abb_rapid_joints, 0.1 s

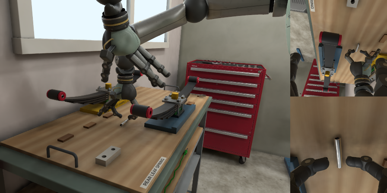R joints 87 5 -120 57 -63 13 141, 622 -72 35, 0 -1 -100, 100 9 -1, 25, tips 0 -24 129, 23 101 130, 0 19 130, -23 102 129. L joints 111 46 -114 112 -53 19 -15, 504 117 236, 0 -42 -91, 100 7 -3, 126, tips 0 76 145, 23 -102 130, 0 -74 147, -23 -103 129. Torso joints 803. Base. Camera 226 620 343, 40 -88 -26, -91 -42 5
T_ROB_R: MoveAbsJ [87.2,4.5,-119.9,57.3,-62.8,13.2,141.4], vmax, fine, tool0;
T_ROB_R: g_MoveTo 25.2;
T_ROB_R: Set_thumb [0.0,-24.1,128.9];
T_ROB_R: Set_index [23.0,101.1,129.9];
T_ROB_R: Set_middle [0.0,18.8,130.2];
T_ROB_R: Set_ring [-23.0,102.4,129.4];
T_ROB_L: MoveAbsJ [110.9,45.9,-114.1,112.4,-52.7,19.3,-14.8], vmax, fine, tool0;
T_ROB_L: g_MoveTo 126.1;
T_ROB_L: Set_thumb [0.0,76.0,145.3];
T_ROB_L: Set_index [23.0,-101.6,130.2];
T_ROB_L: Set_middle [0.0,-74.2,146.8];
T_ROB_L: Set_ring [-23.0,-102.7,129.1];
Set_torso [803.1];
Set_base [0.0,0.0,0.0];

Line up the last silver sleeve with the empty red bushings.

T_ROB_R: MoveAbsJ [85.3,3.6,-120.5,54.8,-61.7,12.9,140.5], vmax, fine, tool0;
T_ROB_R: g_MoveTo 23.2;
T_ROB_R: Set_thumb [0.0,-23.1,128.9];
T_ROB_R: Set_index [23.0,103.1,128.9];
T_ROB_R: Set_middle [0.0,19.8,130.2];
T_ROB_R: Set_ring [-23.0,102.4,128.4];
T_ROB_L: Set_thumb [0.0,75.9,145.4];
T_ROB_L: Set_index [23.0,-102.5,129.5];
T_ROB_L: Set_middle [0.0,-73.8,147.0];
T_ROB_L: Set_ring [-23.0,-102.9,129.4];
